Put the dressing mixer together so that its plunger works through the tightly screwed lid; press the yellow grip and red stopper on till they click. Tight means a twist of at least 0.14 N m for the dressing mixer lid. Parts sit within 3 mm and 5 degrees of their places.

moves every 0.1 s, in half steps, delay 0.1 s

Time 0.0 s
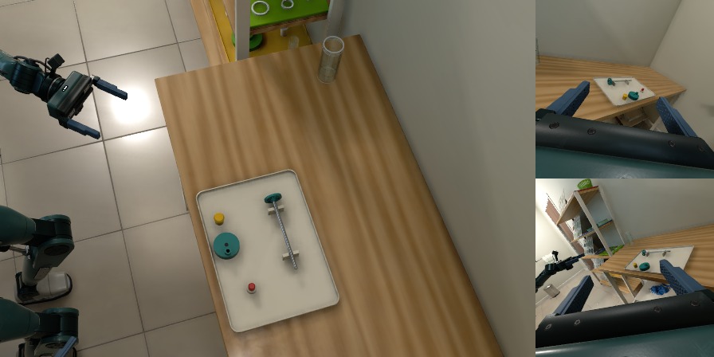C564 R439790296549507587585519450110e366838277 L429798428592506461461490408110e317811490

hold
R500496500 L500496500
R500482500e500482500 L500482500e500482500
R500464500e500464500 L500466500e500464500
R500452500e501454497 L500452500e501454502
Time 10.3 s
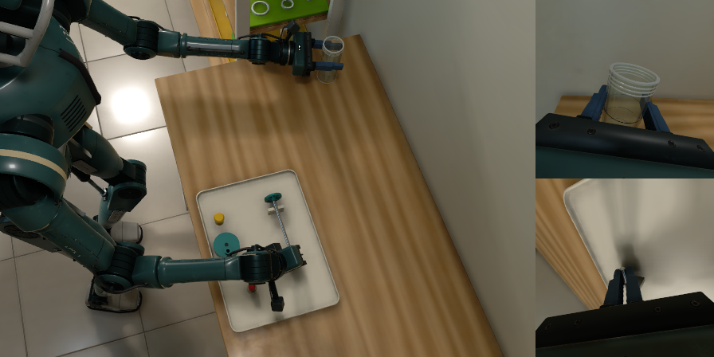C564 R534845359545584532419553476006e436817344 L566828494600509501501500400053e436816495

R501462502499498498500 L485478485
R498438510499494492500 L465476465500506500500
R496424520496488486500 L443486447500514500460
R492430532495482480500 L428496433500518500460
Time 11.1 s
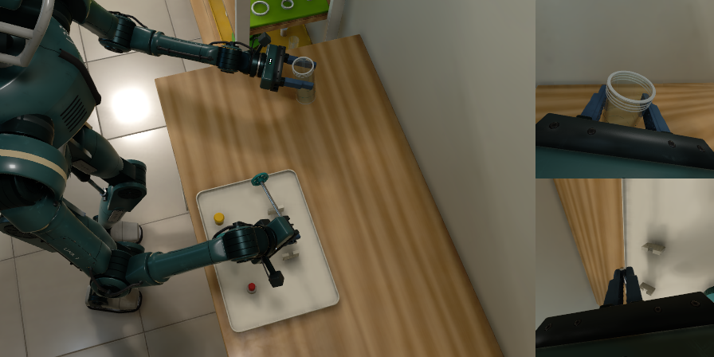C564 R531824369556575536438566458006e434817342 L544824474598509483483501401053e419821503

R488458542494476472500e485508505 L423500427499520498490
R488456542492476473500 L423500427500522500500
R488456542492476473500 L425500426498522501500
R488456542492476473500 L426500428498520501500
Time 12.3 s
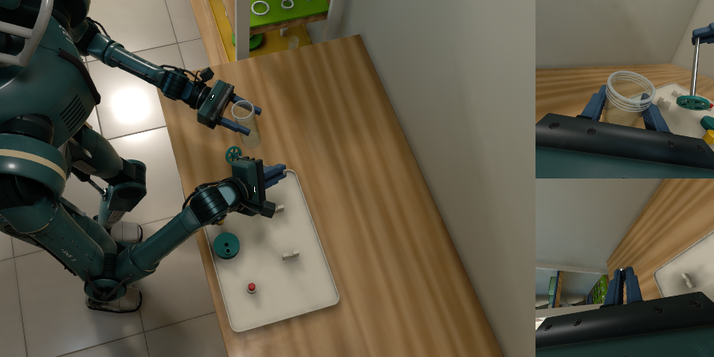C564 R522796397567543560515571432006e431818340 L509824441590507458458502409053e395824503

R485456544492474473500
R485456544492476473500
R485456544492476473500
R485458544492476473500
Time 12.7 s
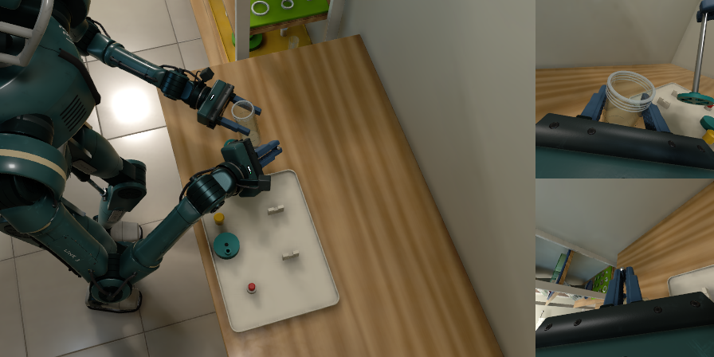C564 R519786406563534570541561432006e434816339 L509824441590507458458502409053e395824503

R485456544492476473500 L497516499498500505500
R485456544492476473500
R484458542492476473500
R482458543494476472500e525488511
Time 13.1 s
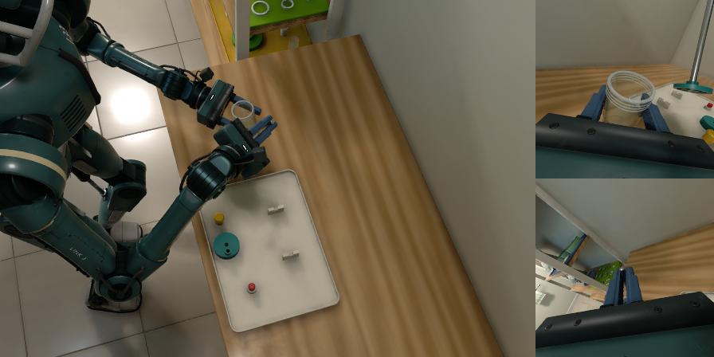C564 R515777416556527578564546438006e439813339 L509824440590507458457502410053e395824503

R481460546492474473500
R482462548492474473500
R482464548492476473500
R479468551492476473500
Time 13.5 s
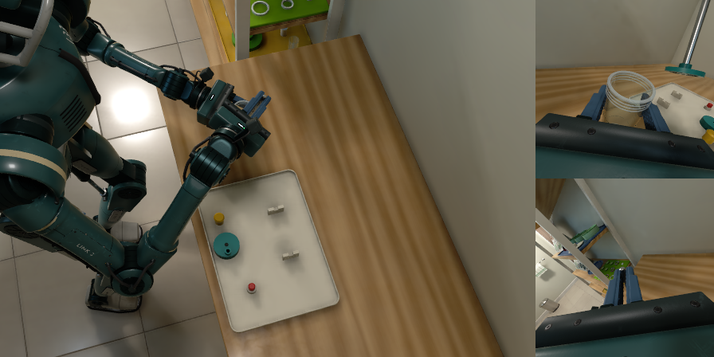C564 R511769425546521586582528450006e445810341 L509824440590507458457502410053e395824503

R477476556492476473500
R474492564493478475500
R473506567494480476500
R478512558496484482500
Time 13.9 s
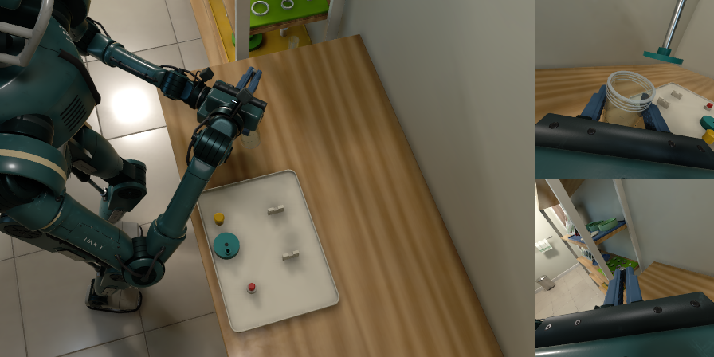C564 R506765438534518592593508464006e451806345 L509824440590507458457502410053e395824503

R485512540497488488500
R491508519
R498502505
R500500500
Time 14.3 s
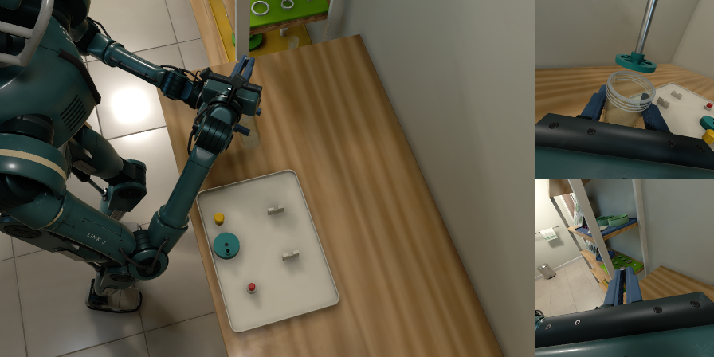C564 R503767446529517594596500470006e452806349 L509824440590507458457502410053e395824503

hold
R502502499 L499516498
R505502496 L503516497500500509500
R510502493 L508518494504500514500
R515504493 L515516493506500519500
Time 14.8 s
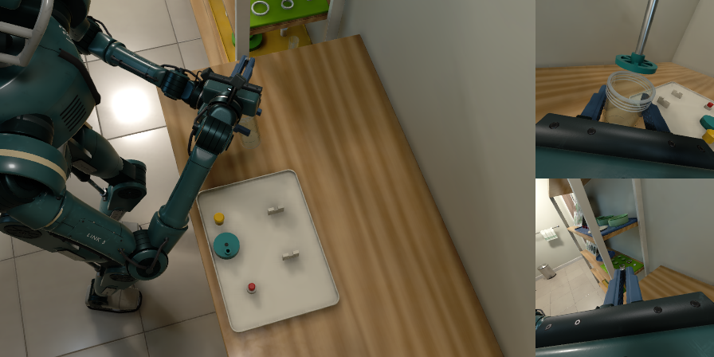C564 R503767445529517594596500470006e452806349 L510824440590510458457502410053e396824504

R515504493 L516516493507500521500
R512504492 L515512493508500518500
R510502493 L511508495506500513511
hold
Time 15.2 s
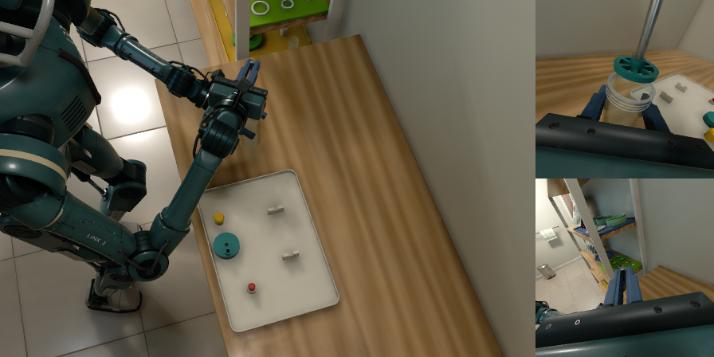C564 R506768444529517594595501470006e452806348 L513825438588523458457502410053e405822508

R502500499
hold
hold
L503502501498500496500
L504504498496500491500
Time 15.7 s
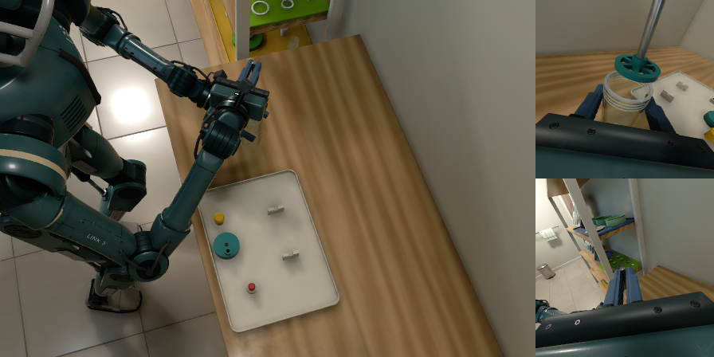C564 R507768443529517594595500470006e452806348 L513826438587525458457502410064e407821509

L504508498492500486500
L504508498488498483500
L502506499491498484500
L502504499492500488500
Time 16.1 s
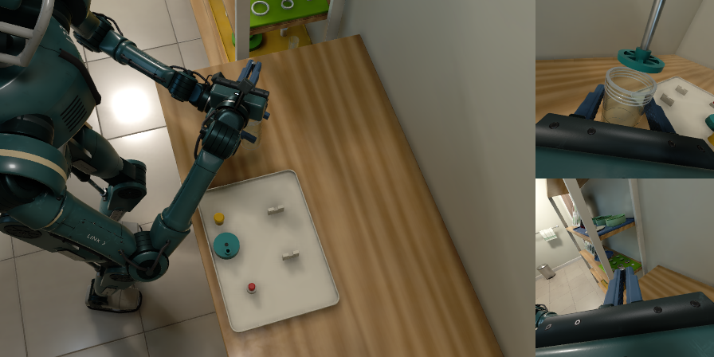C564 R507768443529517594595500470006e452806348 L514827438589515458457500410064e402824504

hold
L500502500
hold
hold
L499500503500500500494
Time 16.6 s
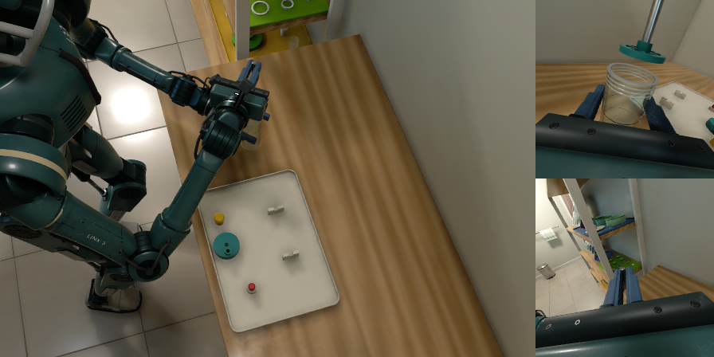C564 R507768443529517594595500470006e452806348 L514828438590509457457500410064e400825501

L498502505500500500460
L498502505500500500460
L498500501500500500460
L498502501500500500490
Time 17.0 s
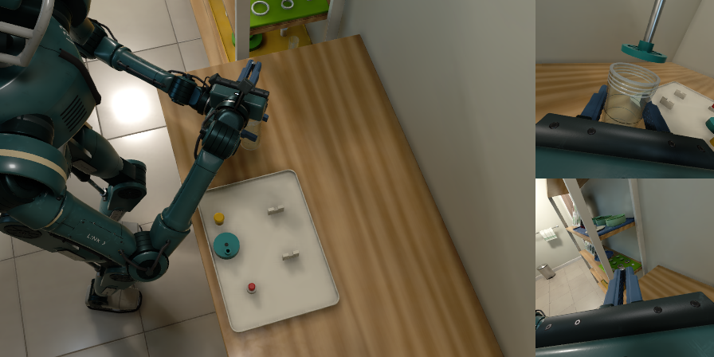C564 R507768443529517594595500470006e452806348 L514828439590509457457500410053e399825501

L498502501500500500490
L500502500500500500490
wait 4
R500502500
R501506502
R499510503
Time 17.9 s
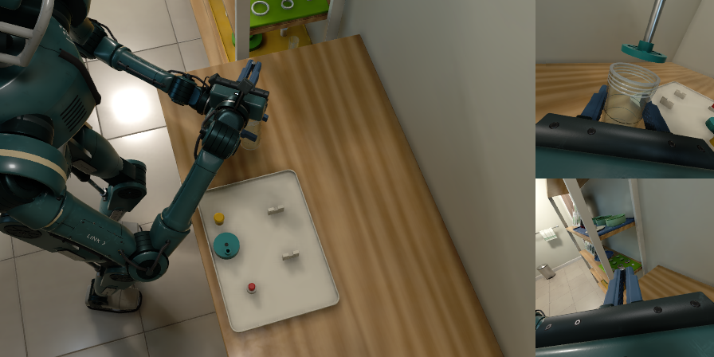C564 R507768443529517594595500470006e452806348 L513828439590508457457500410053e399825501

R500510504
R499510503
R499510503
R501510502
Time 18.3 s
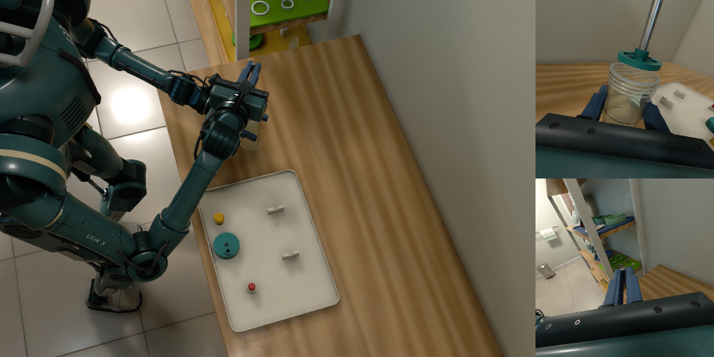C564 R506770444529517594596500470006e451807348 L513828439590508457457500410053e399825501

R501508502
R500510500
R500510500
R500508500
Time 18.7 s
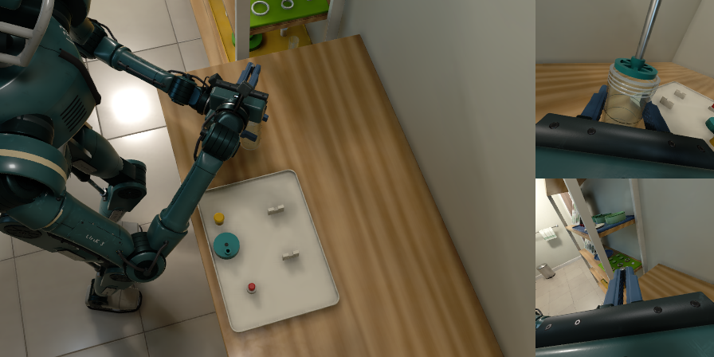C564 R506772444529517594595500470006e450808348 L513828439590509457457500410053e399825501

hold
hold
hold
R500514500e491510504
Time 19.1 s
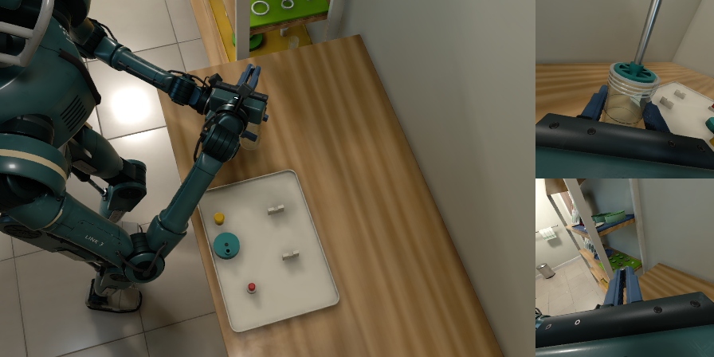C564 R506773444529517594595500470006e450808348 L513828439590509457457500410053e399825501

R500532500
R500554500
R502570499
R500580500
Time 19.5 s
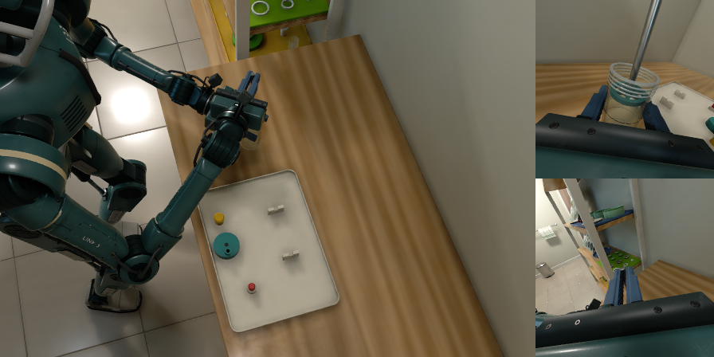C564 R506781444529517594595500470006e446811348 L513828439590509457457500410053e399825501

R500582500
R500572500
R500560500
R500542500
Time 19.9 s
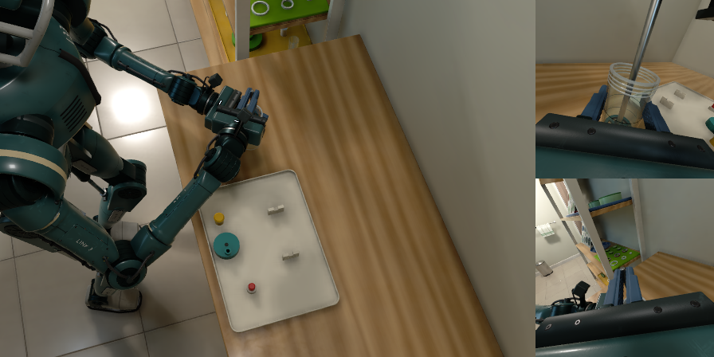C564 R506797444529517594595501470006e439816347 L513828439590509457457500410053e399825501

R500526500
R500518500
R500516500
R500516500
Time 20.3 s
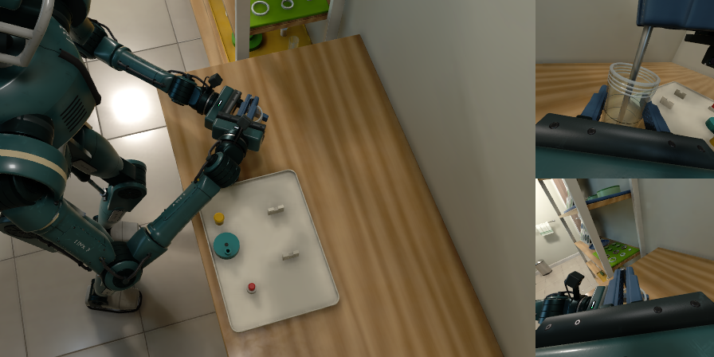C564 R506803444529517594595500470006e436817347 L513828439590509457457500410053e399825501

R500514500
R500510500
R500504500500500500519
hold
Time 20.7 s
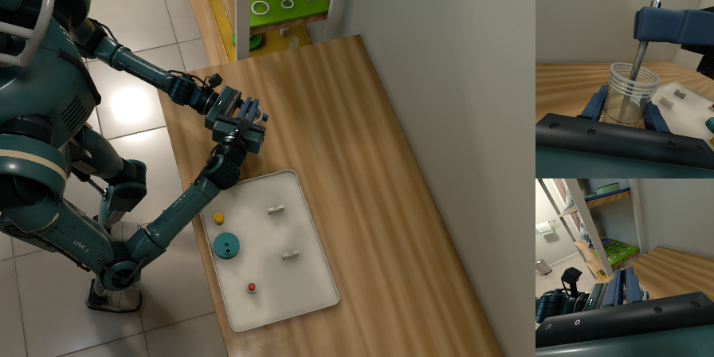C564 R506805444529517594595500470007e435818347 L513828439590509457457500410053e399825501

hold
hold
R499498498
R495494485
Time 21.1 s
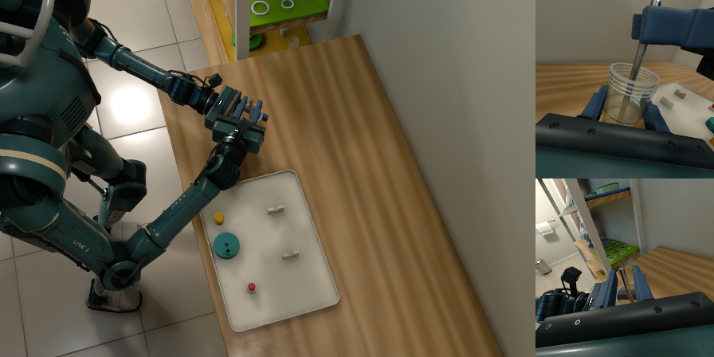C564 R506805444529517594595500470025e435818347 L513828439590509457457500410053e399825501

R492490467498500501540
R485490443491502504540e484494459
R483494429484506509540e484488446
R486506430478508514540
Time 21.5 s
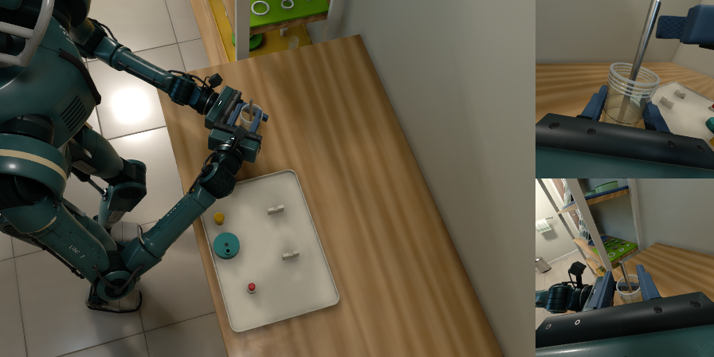C564 R504804435530522593595501469042e433817341 L513828439590509457457500410053e399825501

R492516438473510519532
R496518443471512519500
R495520445471512519500
R494520443471510519500
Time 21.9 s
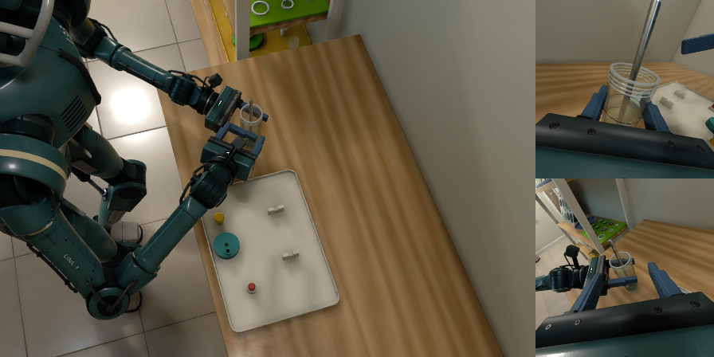C564 R502807422533543584592506461078e433813330 L513828439590509457457500410053e399825501

R492522444471510519500
R492522444471512519500
R492524444469512518500
R492526442470510520500
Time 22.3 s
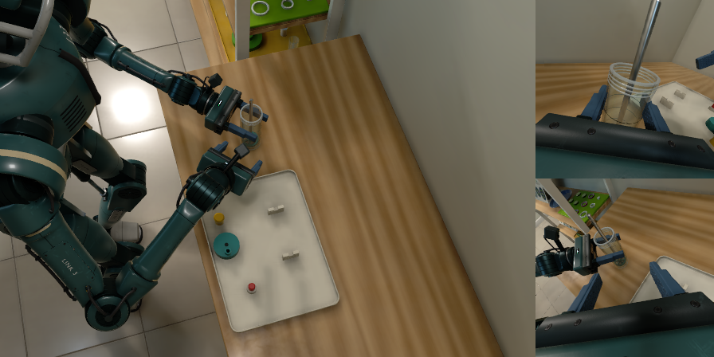C564 R500811410532564570587510451079e435807324 L513828439590509457457500410053e399825501

R492528442470510520500
R492530442470512520500
R490530443471512519500
R489532441471510519500
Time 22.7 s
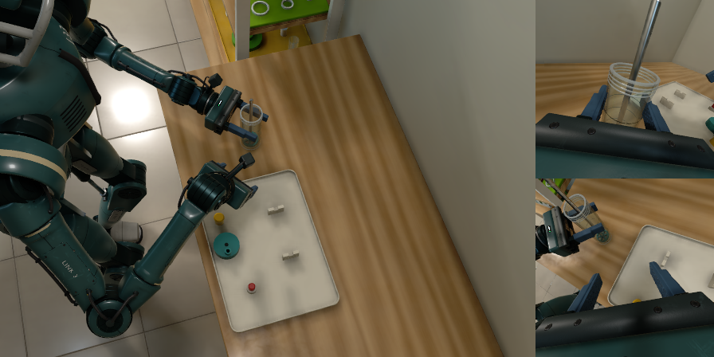C564 R498817398526582551581510442079e437802319 L513828439590509457457500410053e399825501

R489534441470510520500
R491534441469512518500
R491536441469512518500
R489536441471510519500
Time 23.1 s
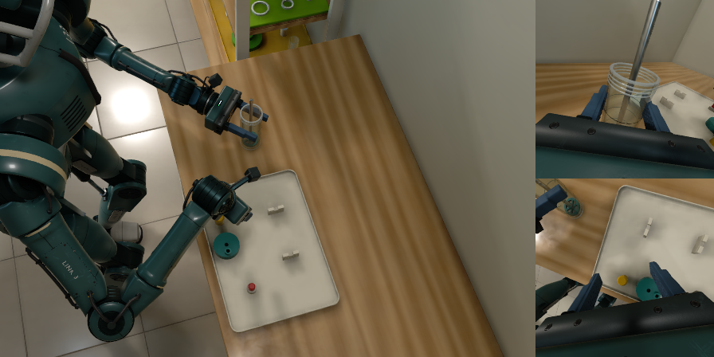C564 R496825385517594530575507434079e439798317 L513828439590509457457500410053e399825501

R487536442471510519500e505496502
R488532444471510519500e507496501
R489530450474510516500e512486497
R494522461479508512500e512480492
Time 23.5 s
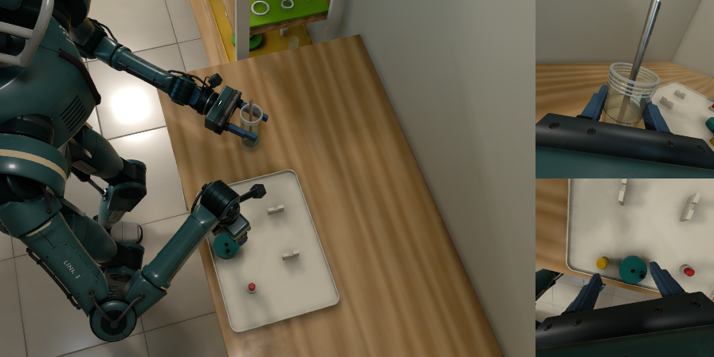C564 R494832373505600509569503427079e440797316 L513828439590508457457500410053e399825501

R496514476486506508500e508484494
R497506488
R500502496
hold
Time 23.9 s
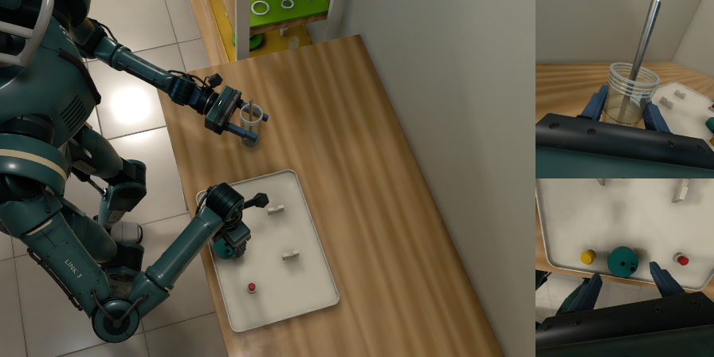C564 R493835368500600500566500425079e442794315 L513828439590509457457500410053e399825501

hold
R499516503500500500492
R497534503
R495540504
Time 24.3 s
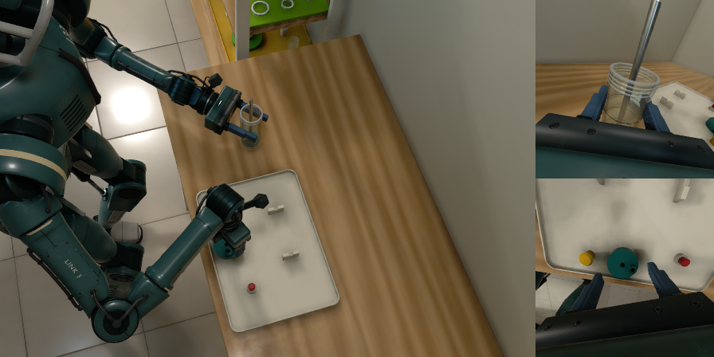C564 R493837368500600500566500425071e442794315 L513828439590509457457500410053e399825501

R497536503
R499532503
R501528502
R498526501
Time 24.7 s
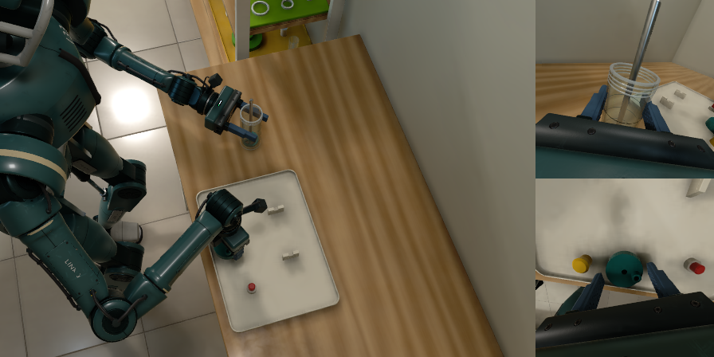C564 R492844369500600500566500425071e440796316 L513828439590509457457500410053e399825501

R498522501
R500514500
hold
hold
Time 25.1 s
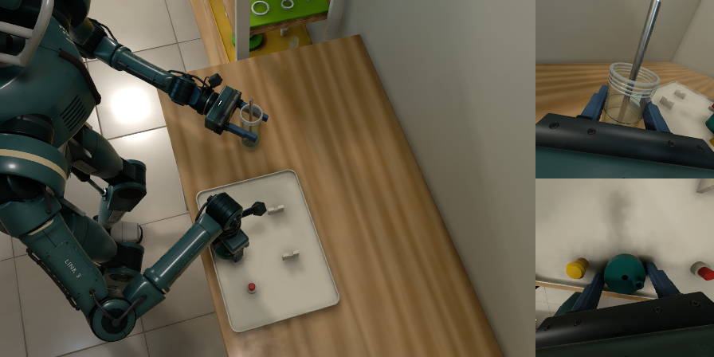C564 R492848369500600500566500425071e439798316 L513828439590509457457500410053e399825501

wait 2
R502498499500500500460
R502498499500500500460
R502498499500500500460
R500500500500500500460
R500496500500500500490
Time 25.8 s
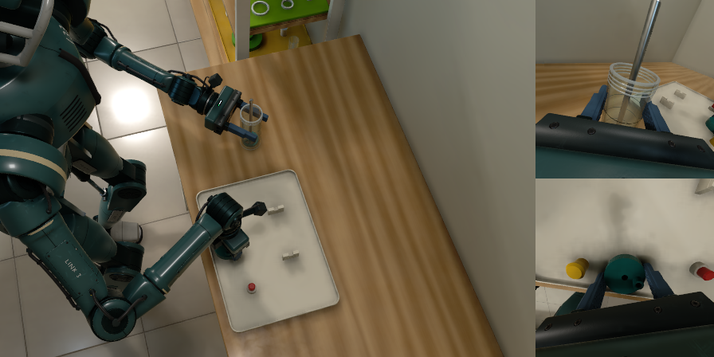C564 R492848369500600500566500425061e439797316 L513828439590509457457500410053e399825501

R500482500500500500490
R502462504500498500490
R505436515500492500500
R508418532500486500500e543472513
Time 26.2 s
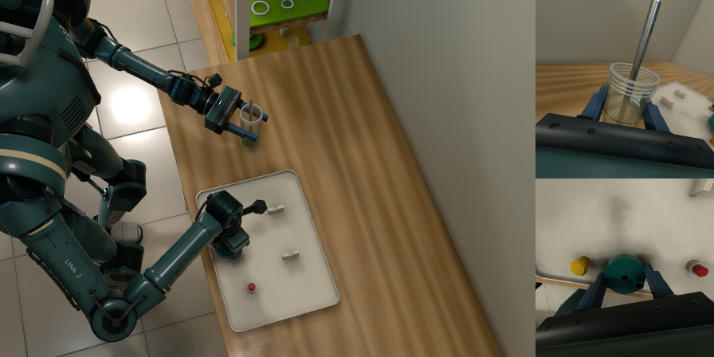C564 R492844369500600500566500425060e440796316 L513828439590509457457500410053e399825501

R516418554500474500500e564454521
R519428572498466501500e577438531
R523434582499462503500e580428541
R523434582501460502500e573424546
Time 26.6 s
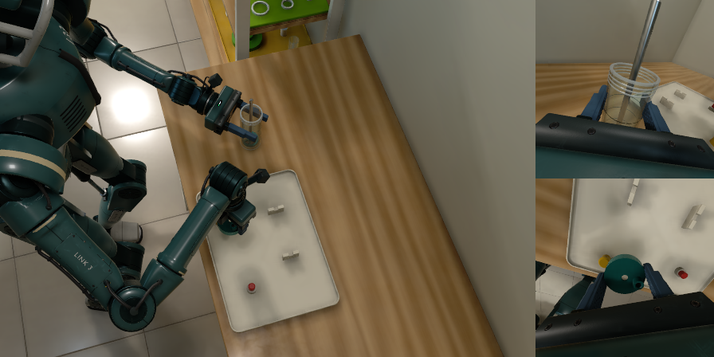C564 R495827379500600500578499438060e453787320 L513828439590509457457500410053e399825501

R523434582502460499500e565426552
R521436581502462499500e559426557
R521440581500462500500e549442566
R523442580500462500500e542442569
